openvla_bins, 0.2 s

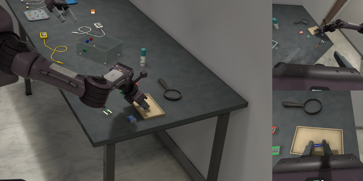R 36 61 2021, 46 50 73, 57 47 -68, 31. L -307 -322 2060, 59 80 -9, -32 13 -94, 110. Camera 1172, 4 -84 -54

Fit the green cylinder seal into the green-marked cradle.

127 120 121 128 128 128 86 128 128 128 128 128 128 255
